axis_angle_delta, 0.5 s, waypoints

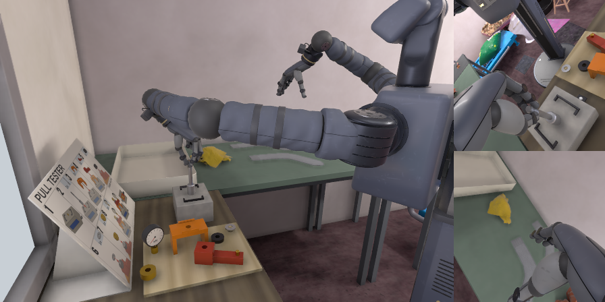R 500 -169 365, 0 0 -100, 100 0 0, 96, tips 15 -12 123, 21 106 124, 4 106 125, -13 107 122, -28 104 102. L 556 318 189, 0 -1 -100, 81 59 -1, 2, tips 16 -38 124, 24 -55 125, 5 -55 124, -10 -43 56, -22 -42 51. Base. Camera -125 812 505, 68 -66 -32, -70 -71 -1

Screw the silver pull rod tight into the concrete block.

right position: 0.0 0.0 0.0
left position: -0.2 0.0 0.0; rotation: 0.02 -0.01 1.00 29.4; gripper: 0.7; thumb: 0.0 0.3 0.0; index: 0.0 -0.3 0.0; middle: 0.0 -0.3 0.0; ring: 0.0 0.0 0.0; little: 0.1 0.1 0.1
base: 0.0 0.0 0.0
